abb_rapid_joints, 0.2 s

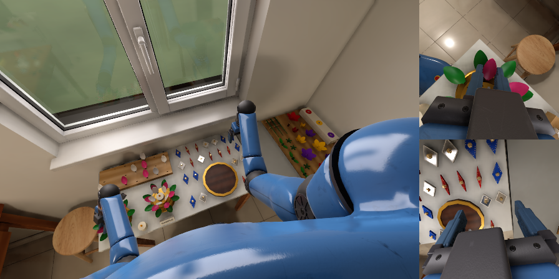R joints 16 18 90 0 -108 -16, 523 -341 964, 0 0 -100, 0 -100 0, 94. L joints 15 -1 84 -34 -97 110, 334 414 841, -35 48 -80, 81 58 -1, 24. Torso joints 791. Base. Camera 97 -23 1705, 52 -18 -83, -33 -94 0
T_ROB_R: MoveAbsJ [15.8,18.1,90.3,0.0,-108.4,-15.8], vmax, fine, tool0;
T_ROB_R: g_MoveTo 94.0;
T_ROB_L: MoveAbsJ [15.2,-0.6,84.2,-34.3,-97.0,110.1], vmax, fine, tool0;
T_ROB_L: g_MoveTo 24.2;
Set_torso [791.5];
Set_base [0.0,0.0,0.0];

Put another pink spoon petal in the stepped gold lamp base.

T_ROB_L: MoveAbsJ [15.2,-0.5,84.1,-34.2,-97.1,110.2], vmax, fine, tool0;
T_ROB_L: g_MoveTo 37.2;
